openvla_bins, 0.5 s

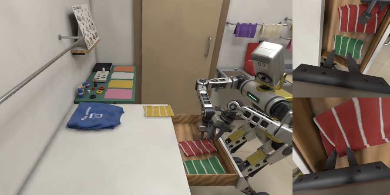R 392 275 1254, 3 88 48, -100 4 -1, 31. L 351 212 1000, -39 81 43, 92 33 21, 37. Base. Camera 1526, 2 -88 -48

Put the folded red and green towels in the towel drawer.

131 128 129 129 128 127 16 128 128 128 128 128 128 85 128 128 128
